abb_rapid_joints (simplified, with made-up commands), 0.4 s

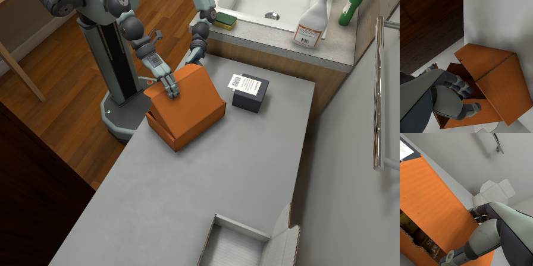R joints 148 -7 3 106 5 4 12, 598 -173 166, 18 -2 -98, 98 -9 18, 81, tips 13 -11 103, 18 89 104, 4 90 105, -11 90 103. L joints 117 -2 6 89 -52 23 -130, 617 -28 105, 90 -28 -32, 31 95 2, 20, tips 13 -23 105, 17 -55 105, 3 -55 105, -10 -56 102. Torso joints 655. Base. Camera 1063 -526 773, -36 40 -84, 74 67 0
T_ROB_R: MoveAbsJ [148.4,-7.3,2.9,105.9,5.5,4.3,11.7], v10, fine, tool0;
T_ROB_R: g_MoveTo 80.6;
T_ROB_R: Set_thumb [12.8,-10.6,103.0];
T_ROB_R: Set_index [18.0,89.1,104.2];
T_ROB_R: Set_middle [3.7,90.1,105.4];
T_ROB_R: Set_ring [-10.6,89.7,102.5];
T_ROB_L: MoveAbsJ [116.9,-2.4,5.8,89.2,-52.3,22.5,-129.8], v10, fine, tool0;
T_ROB_L: g_MoveTo 19.8;
T_ROB_L: Set_thumb [12.8,-22.9,104.7];
T_ROB_L: Set_index [17.1,-55.3,105.1];
T_ROB_L: Set_middle [3.5,-55.5,104.9];
T_ROB_L: Set_ring [-10.4,-55.7,102.2];
Set_torso [655.1];
Set_base [0.0,0.0,0.0];

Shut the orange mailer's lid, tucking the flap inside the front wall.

T_ROB_R: MoveAbsJ [148.4,-7.2,2.9,105.8,5.5,4.1,11.7], v10, fine, tool0;
T_ROB_R: g_MoveTo 80.4;
T_ROB_R: Set_thumb [12.7,-10.5,103.4];
T_ROB_R: Set_index [17.5,88.6,104.6];
T_ROB_R: Set_middle [2.6,88.1,105.4];
T_ROB_R: Set_ring [-10.5,89.7,102.5];
T_ROB_L: MoveAbsJ [116.6,6.9,7.9,91.2,-58.2,14.6,-116.2], v100, fine, tool0;
T_ROB_L: g_MoveTo 20.0;
T_ROB_L: Set_thumb [12.5,-22.7,104.9];
T_ROB_L: Set_index [17.1,-55.6,104.8];
T_ROB_L: Set_middle [3.5,-55.1,104.9];
T_ROB_L: Set_ring [-10.4,-55.8,101.6];
Set_base [-0.2,0.1,0.0];
